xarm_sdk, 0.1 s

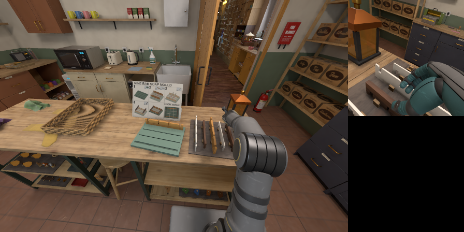R 598 -164 129, 51 8 -86, 13 -99 -2, 26, tips 13 20 105, 18 59 105, 3 59 105. Base. Head 5 39. Camera 25 165 646, 78 6 -63, 8 -100 0
arm.set_servo_cartesian([598.4, -164.0, 129.2, -178.8, -30.9, 6.6])
arm.set_gripper_position(272)
arm.move_thumb(12.9, 20.3, 104.6)
arm.move_index(17.7, 58.5, 105.1)
arm.move_middle(3.0, 58.8, 105.0)
base.move(0.0, 0.0, 0.0)
head.move(4.6, 39.0)

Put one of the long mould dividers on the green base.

arm.set_servo_cartesian([590.6, -220.7, 118.9, -179.5, -30.5, -2.6])
arm.set_gripper_position(266)
arm.move_thumb(13.1, 21.1, 104.0)
arm.move_index(17.4, 58.1, 105.2)
arm.move_middle(3.0, 58.9, 105.0)
base.move(0.1, 0.0, 0.0)
head.move(4.4, 39.0)
